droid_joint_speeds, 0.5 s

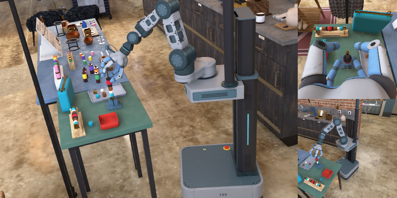R joints -47 82 7 129 -34 10 100, 608 48 201, 68 21 -71, -27 -82 -50, 65, tips 0 -42 158, 41 0 157, 0 42 157, -42 0 157. Torso joints 570. Base. Camera 173 1872 1013, 10 -87 -47, -99 -5 -12

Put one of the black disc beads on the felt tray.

[-0.01, -0.05, 0.02, -0.04, 0.04, 0.00, 0.05, 0.60, 0.000, 0.000, 0.000, 0.000, 0.000, 0.000, 0.000, 0.000, 0.000, 0.000, 0.000, 0.000, 0.000, 0.000, 0.000, 0.000]
